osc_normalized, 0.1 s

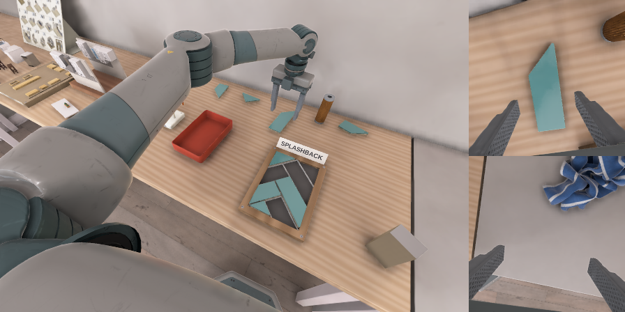R 446 -581 270, 0 0 -100, 0 -100 0, 128. L 768 104 55, 0 0 -100, -20 -98 0, 84. Base. Head 24 52. Camera 124 28 571, 56 25 -79, 41 -91 0

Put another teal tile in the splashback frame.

[0.000, 0.000, 0.000, 0.000, 0.000, 0.000, -1.00, 0.000, -0.001, -0.015, 0.000, 0.000, 0.000, -0.32, 0.000, 0.000, 0.000, 0.000, 0.000]
